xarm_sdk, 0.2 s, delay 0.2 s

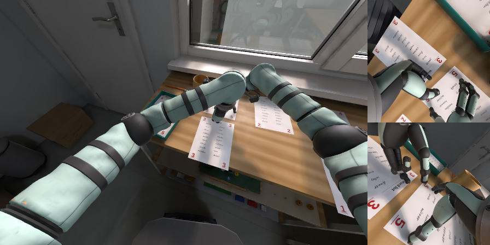R 654 -117 6, -15 5 -99, 27 96 1, 81, tips 12 -22 97, 17 100 98, 3 101 99. L 599 -92 40, 71 -21 -67, 64 -18 74, 17, tips 13 -19 105, 13 -60 106, 5 -37 62. Base. Head 6 36. Camera 238 8 449, 59 9 -81, 10 -99 -3
right.set_servo_cartesian([654.1, -117.0, 6.1, 179.5, -9.0, 164.3])
right.set_gripper_position(850)
right.move_thumb(12.2, -21.9, 96.8)
right.move_index(17.4, 100.2, 97.6)
right.move_middle(3.3, 101.3, 98.5)
left.set_servo_cartesian([599.1, -91.6, 40.3, 132.1, 0.2, 74.1])
left.set_gripper_position(178)
left.move_thumb(12.7, -18.8, 104.5)
left.move_index(12.7, -59.6, 105.7)
left.move_middle(5.2, -36.9, 62.3)
base.move(0.0, 0.0, 0.0)
head.move(6.1, 36.0)

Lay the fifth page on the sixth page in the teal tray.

right.set_servo_cartesian([654.2, -115.3, 4.4, 179.7, -8.9, 164.3])
right.move_thumb(13.1, -14.2, 100.1)
right.move_index(17.4, 94.9, 100.0)
right.move_middle(3.3, 97.4, 99.4)
left.set_servo_cartesian([599.0, -91.4, 40.2, 132.1, 0.1, 74.1])
left.set_gripper_position(182)
left.move_thumb(12.9, -18.4, 104.5)
left.move_index(12.6, -59.7, 105.6)
